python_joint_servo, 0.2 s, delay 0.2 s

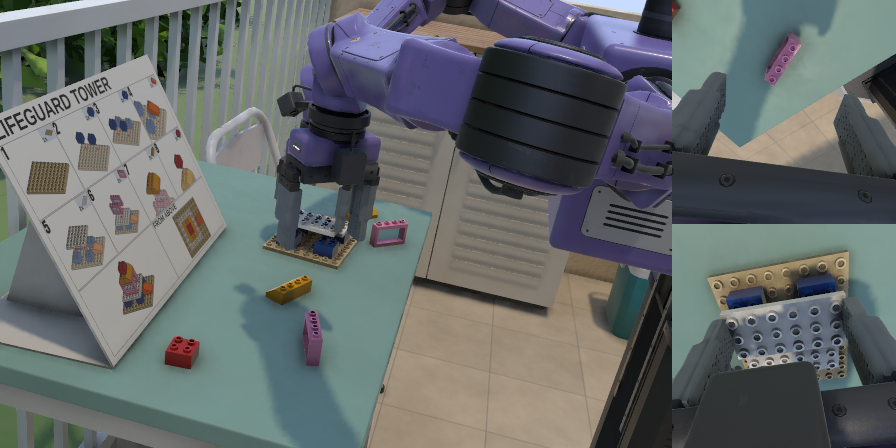R joints 110 15 56 97 -52 -72 4, 469 -28 65, 1 -1 -100, 100 -5 1, 89. L joints 122 67 61 130 -50 -99 -136, 389 230 162, 0 0 -100, -71 -70 0, 86. Torso joints 690. Base. Camera 221 988 515, 18 -90 -40, -96 -26 14
right.servo_j([1.920, 0.262, 0.973, 1.687, -0.911, -1.248, 0.062])
right.gripper.move(0.089)
left.servo_j([2.127, 1.161, 1.061, 2.265, -0.865, -1.734, -2.367])
left.gripper.move(0.086)
torso.move(0.690)
base.move(0.000, 0.000, 0.000)

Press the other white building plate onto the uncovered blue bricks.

right.servo_j([1.908, 0.252, 0.967, 1.682, -0.922, -1.231, 0.066])
right.gripper.move(0.079)
left.servo_j([2.126, 1.161, 1.061, 2.265, -0.866, -1.733, -2.367])
